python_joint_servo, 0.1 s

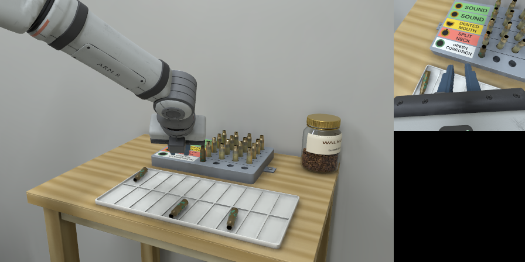R joints -11 5 119 59 42 -92, 526 218 73, 31 64 -70, 88 -47 -3, 19. Torso joints 404. Camera 208 -501 355, 43 86 -29, 89 -45 0
arm.servo_j([-0.186, 0.094, 2.071, 1.034, 0.729, -1.603])
arm.gripper.move(0.019)
torso.move(0.404)

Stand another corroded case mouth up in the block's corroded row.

arm.servo_j([-0.292, -0.007, 2.153, 0.864, 0.641, -1.318])
